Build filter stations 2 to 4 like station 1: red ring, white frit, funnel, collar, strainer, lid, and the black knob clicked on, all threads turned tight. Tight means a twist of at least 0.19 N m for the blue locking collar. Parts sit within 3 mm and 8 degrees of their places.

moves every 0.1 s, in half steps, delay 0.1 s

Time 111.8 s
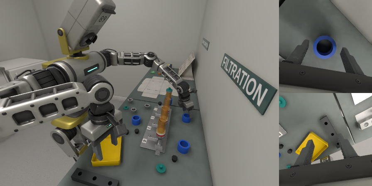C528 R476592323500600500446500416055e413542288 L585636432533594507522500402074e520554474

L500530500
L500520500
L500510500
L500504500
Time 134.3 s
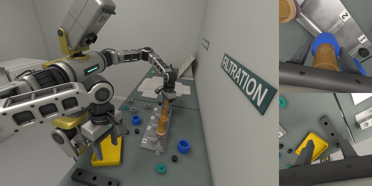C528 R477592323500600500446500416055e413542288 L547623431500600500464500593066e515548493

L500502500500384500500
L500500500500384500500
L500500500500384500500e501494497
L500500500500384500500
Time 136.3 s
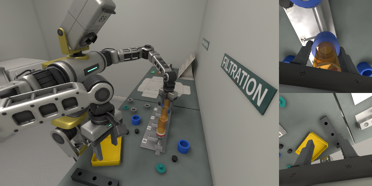C528 R477592323500600500446500416055e413542288 L546623431500600500569500427058e516545492

L501500502500578500500
L501500502500610500500
L500500500500620500500e501500497
L500500500500622500500
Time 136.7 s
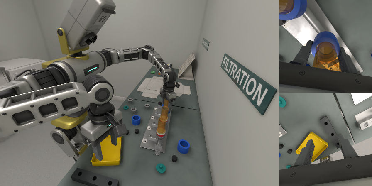C528 R476592323500600500446500416055e413542288 L546623431500600500528500404058e516546492

L502500499500622500500
L502500499500622500500
L502500499500622500500
L501500497500622500500e500500500
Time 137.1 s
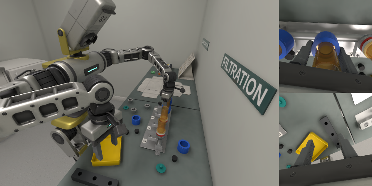C528 R476592323500600500446500416055e413543288 L546623431500600500435500424058e515547492

L501500497500622500500
L501500497500622500500
L498500496500622500500
L498500496500624500500e501500497
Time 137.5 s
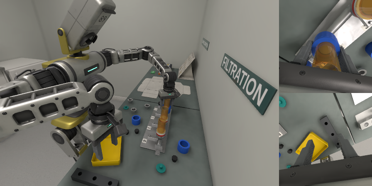C528 R477592323500600500446500416055e413542288 L547623431500600500400500492058e515547492

L498500496500624500500
L498500496498622501500
L496500497498622501500
L496500497500622500500
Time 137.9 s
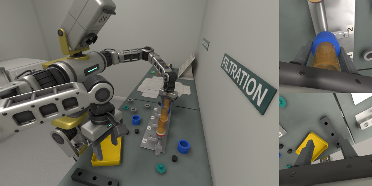C528 R477592323500600500446500416055e413543288 L547624431500600500431500572058e515548493

L496500497500622500500e501496497
L496500497500604500500
L495500498501574502500
L496500500501554502500
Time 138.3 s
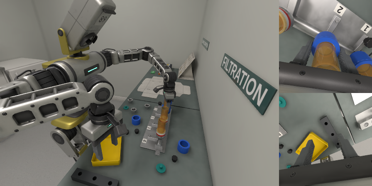C528 R477592323500600500446500416055e413543288 L547624431501600500514500599058e516548492

L496500500501548502500
L496500500501548502500
L496500500501548502500
L496500500501550502500
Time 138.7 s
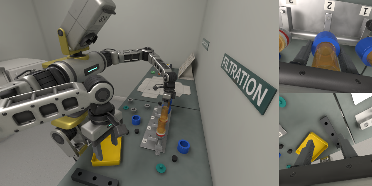C528 R477592323500600500446500416055e413543288 L547624431500600500542500591058e515549493

L497500499500550500500
L497500499500538500500
L499500498500520500500
hold
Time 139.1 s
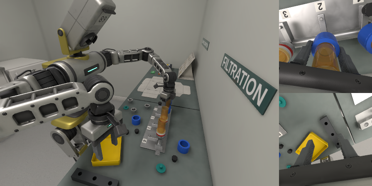C528 R477592323500600500446500416055e413543288 L547624431500600500567500575058e515549493

hold
L499500498500506500513
hold
hold
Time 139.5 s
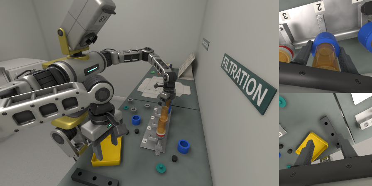C528 R477592323500600500446500416055e413543288 L547624431500600500568500573066e515549493

hold
hold
hold
L501478502
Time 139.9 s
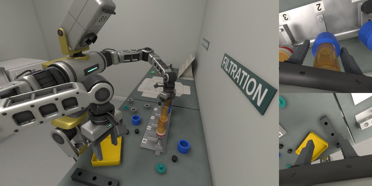C528 R477592323500600500446500416055e413543288 L546624430500600500570500571070e516549493

L500452500
L497420499500494500500
L491404500500488500500e491454509
L486402499500474500500e490452510
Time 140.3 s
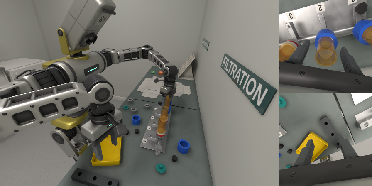C528 R477592323500600500446500416055e413543288 L546609431500600500567500574070e514542495

L476418497500460500500e490460508
L469452497500442500500e491474509
L461484496500428500500e493486508
L456510495501420502500e496498509
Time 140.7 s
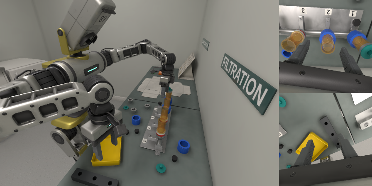C528 R476592323500600500446500416055e413542288 L541597430501600500540500592070e513537496

L454526496499418503504e497498506
L454534496498418501500e498502505
L454532496500418500500e499502503
L454532496500416500500
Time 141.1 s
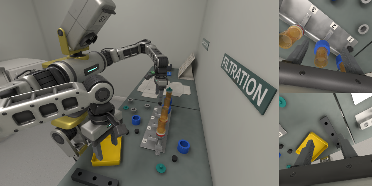C528 R477592323500600500446500416055e413542288 L531603429500600500481500598074e512536498

L454532496500416500500
L454532496500416500500
L454532496500416500500
L453532494500416500500
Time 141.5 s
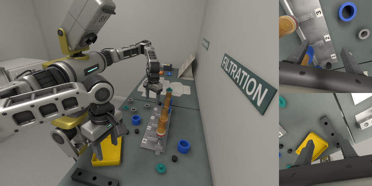C528 R477592323500600500446500416055e413543288 L521609428500600500428500570074e512538498

L454532496500418500500e505502488
L454532496500418500500
L454532496500416500500
L454532496498416501500
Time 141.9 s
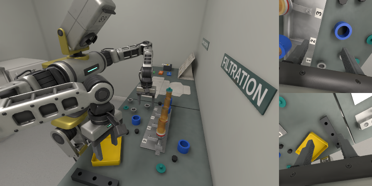C528 R477592323500600500446500416055e413543288 L510617426500600500400500509074e514540495

L456532495498416501500
L456534495500418500500e510516481
L459538495500424500500e510518476
L466542496500436500500e509526479
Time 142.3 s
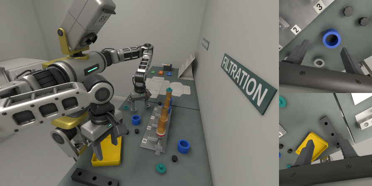C528 R477592323500600500446500416055e413542288 L502623425500600500409500458074e515543492

L474542498500450500500e507528480
L484538500500470500500
L493530499
L498518501
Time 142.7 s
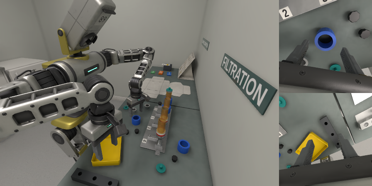C528 R476592323500600500446500416055e413543288 L497632425500600500426500433074e517548488

hold
hold
hold
L502514499500498500500
L500528500
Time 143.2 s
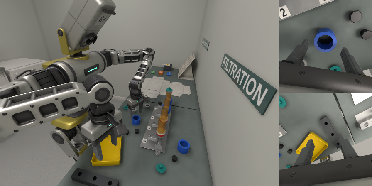C528 R477592323500600500446500416055e413543288 L497634425500600500426500433074e517550488

L498538501
L501536502
L500530500
L500520500
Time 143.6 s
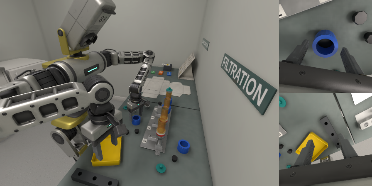C528 R477592323500600500446500416055e413543288 L497640425500600500426500432074e517554487

L500510500
hold
L500502500
L500500500500500500478
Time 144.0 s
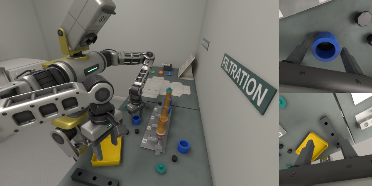C528 R477592323500600500446500416055e413543288 L497643425500600500426500432074e517555486

L500500500
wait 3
L500500500500500500494
hold
hold
L500480500
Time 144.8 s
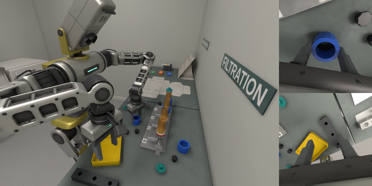C528 R477592323500600500446500416055e413543288 L497643425500600500426500432057e517556486

L500456500
L505428497500498500500e497450511
L512410493500496500500
L525400486500492500500
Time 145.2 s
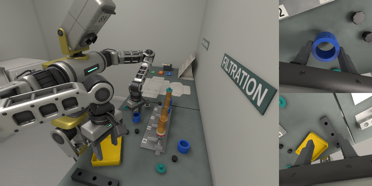C528 R477592323500600500446500416055e413542288 L498632425500600500427500432057e517547489

L535400481501488502500
L550406475501482502500
L561414469500478500500
L571424463500474500500
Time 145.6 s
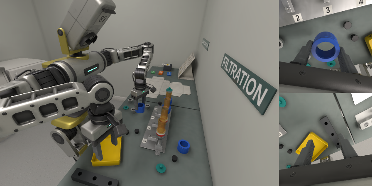C528 R476592323500600500446500416055e413542288 L505614421500600500433500426057e515539490

L578432459500472500500e500466470
L582436457500470500500
L582438457501470497500
L576448460501472497500
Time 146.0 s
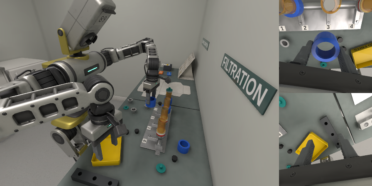C528 R476592323500600500446500416055e413542288 L523597412499600500452500412057e516531482

L569464464499474498500
L555490472500480500500
L539514481500486500500
L522526490499492498500
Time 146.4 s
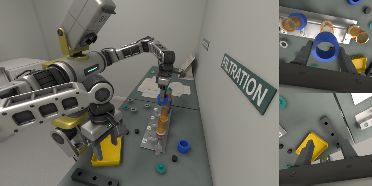C528 R477592323500600500446500416055e413542288 L535591406500600500466500406057e516531475

L510526497
L502516499
hold
hold
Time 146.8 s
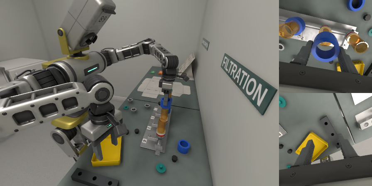C528 R477592323500600500446500416055e413542288 L539595405500600500470500405057e517533473

hold
L498512501
L498526501
L501538502
L501542502
